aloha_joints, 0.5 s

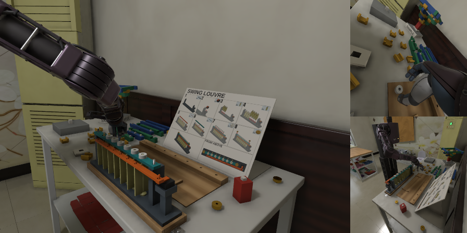R joints 54 31 -90 86 49 -34 17, 490 -21 835, 0 0 -100, 64 77 0, 42, tips 13 12 104, 20 67 105, 5 67 106, -8 34 55, -18 33 50. Torso joints 771. Base. Camera 107 -790 1143, 66 71 -23, 74 -68 2
[0.942, 0.545, -1.576, 1.493, 0.849, -0.588, 0.298, 0.53, 0.013, 0.012, 0.104, 0.020, 0.067, 0.105, 0.005, 0.067, 0.106, -0.008, 0.034, 0.055, -0.018, 0.033, 0.050, 0.771, 0.000, 0.000, 0.000]

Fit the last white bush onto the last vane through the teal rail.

[0.908, 0.508, -1.591, 1.393, 0.862, -0.519, 0.253, 0.37, 0.013, 0.018, 0.104, 0.020, 0.060, 0.105, 0.005, 0.059, 0.106, -0.008, 0.034, 0.055, -0.017, 0.033, 0.049, 0.771, 0.000, 0.000, 0.000]
